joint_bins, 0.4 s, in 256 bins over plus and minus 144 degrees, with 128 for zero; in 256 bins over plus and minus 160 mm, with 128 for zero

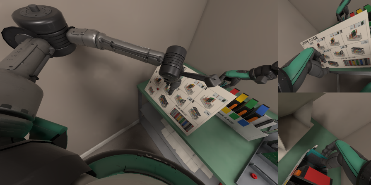R joints 54 43 -34 59 83 -71 -51, 602 -343 153, 3 3 -100, 67 74 4, 1, tips 15 38 124, 23 54 125, 6 54 125, -10 43 56, -22 42 51. L joints 102 27 -99 121 59 -75 85, 400 -40 240, 0 -1 -100, -97 26 0, 9, tips 15 -30 124, 15 -63 125, 7 -44 75, -10 -41 66, -22 -39 59. Torso joints 363. Base. Head 17 49. Camera 87 22 566, 61 19 -77, 28 -96 -1

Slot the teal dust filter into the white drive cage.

128 128 128 127 128 128 127 0 128 128 128 128 128 128 128 128 128 128 128 128 128 128 128 128 128 128 128 128 128 128 23 128 128 128 128 128 128 128 128 128 128 128 128 128 128 128 128 128 128 128 128 128
